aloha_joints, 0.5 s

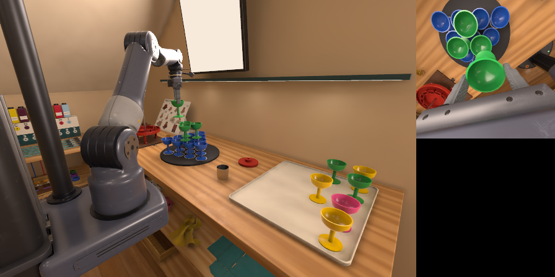R joints -38 45 39 -1 96 64, 513 356 334, 0 -1 -100, -43 -90 1, 70. Torso joints 581. Base. Camera -67 -523 445, 64 70 -30, 73 -68 -2
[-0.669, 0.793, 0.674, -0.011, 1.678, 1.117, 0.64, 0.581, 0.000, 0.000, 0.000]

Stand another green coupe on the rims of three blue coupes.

[-0.754, 0.961, 0.619, -0.007, 1.563, 1.203, 0.59, 0.581, 0.000, 0.000, 0.000]
